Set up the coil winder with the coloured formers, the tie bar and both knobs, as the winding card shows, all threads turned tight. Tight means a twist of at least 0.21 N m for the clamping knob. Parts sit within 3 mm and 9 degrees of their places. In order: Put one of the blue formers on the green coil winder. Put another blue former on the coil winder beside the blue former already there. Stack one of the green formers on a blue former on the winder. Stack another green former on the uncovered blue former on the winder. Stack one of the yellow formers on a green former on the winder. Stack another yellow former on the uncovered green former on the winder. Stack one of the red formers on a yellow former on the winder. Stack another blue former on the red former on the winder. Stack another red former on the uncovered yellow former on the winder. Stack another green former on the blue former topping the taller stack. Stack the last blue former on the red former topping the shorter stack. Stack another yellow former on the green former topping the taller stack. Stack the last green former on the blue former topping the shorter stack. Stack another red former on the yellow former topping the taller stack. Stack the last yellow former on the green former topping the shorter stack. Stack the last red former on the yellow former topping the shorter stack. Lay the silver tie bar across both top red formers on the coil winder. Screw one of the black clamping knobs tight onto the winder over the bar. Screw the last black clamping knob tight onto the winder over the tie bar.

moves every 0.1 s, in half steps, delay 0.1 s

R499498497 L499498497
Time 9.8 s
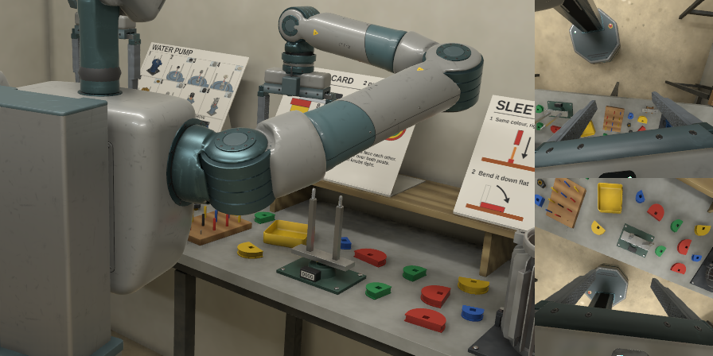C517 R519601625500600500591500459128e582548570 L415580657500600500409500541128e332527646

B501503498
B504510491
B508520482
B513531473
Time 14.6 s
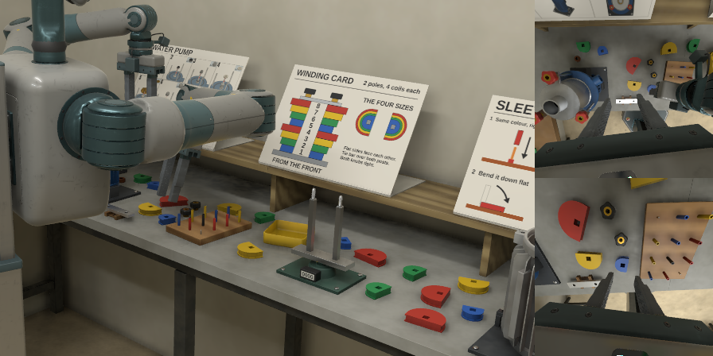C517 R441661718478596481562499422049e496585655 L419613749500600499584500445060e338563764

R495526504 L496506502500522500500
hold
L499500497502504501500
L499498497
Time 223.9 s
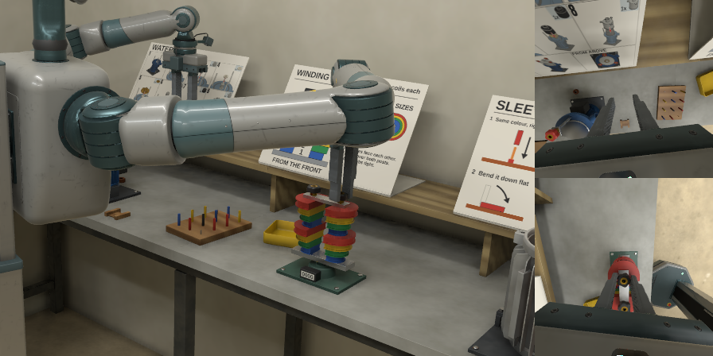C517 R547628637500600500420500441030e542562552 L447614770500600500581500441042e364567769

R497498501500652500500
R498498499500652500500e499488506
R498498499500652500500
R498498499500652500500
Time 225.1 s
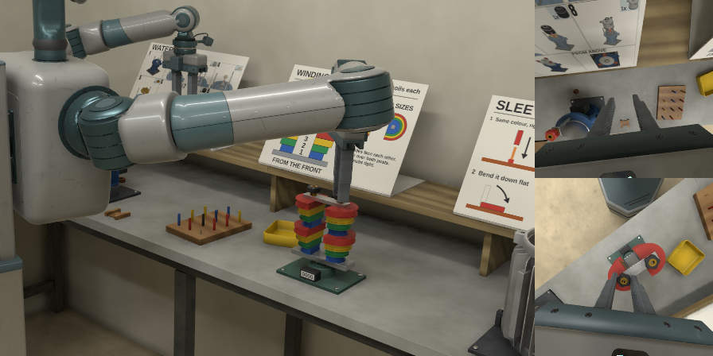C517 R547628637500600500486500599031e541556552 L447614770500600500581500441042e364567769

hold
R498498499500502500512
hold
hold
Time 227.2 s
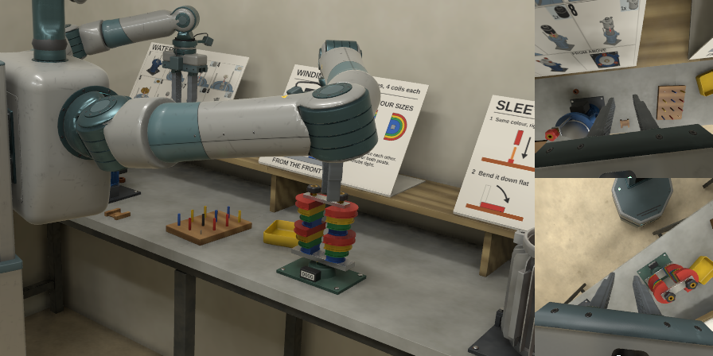C517 R537614597500600500488500599042e528558513 L447614770500600500581500441042e364567769

hold
R497498493
hold
hold
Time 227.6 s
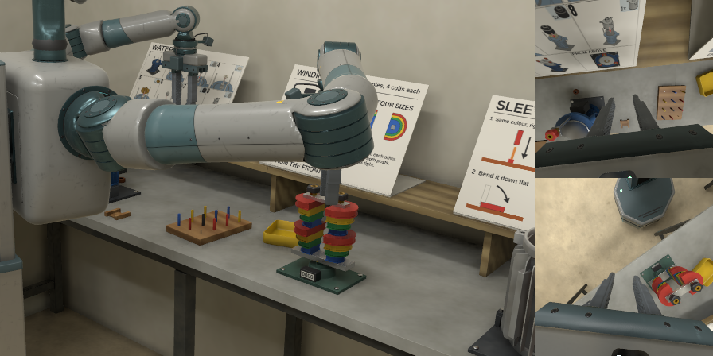C517 R536614594500600500488500599042e526559510 L447614770500600500581500441042e364567769

hold
hold
hold
hold
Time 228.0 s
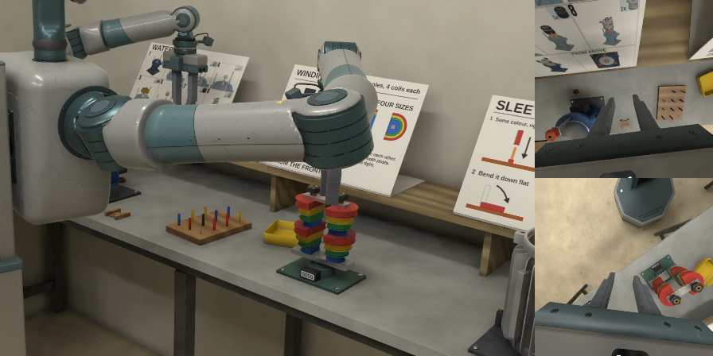C517 R536614593500600500488500599042e526559510 L447614770500600500581500441042e364567769

hold
hold
hold
hold
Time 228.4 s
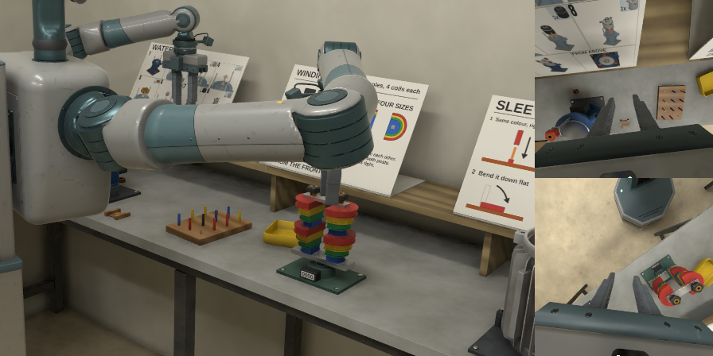C517 R536614593500600500488500599042e526559510 L447614770500600500581500441042e364567769

done
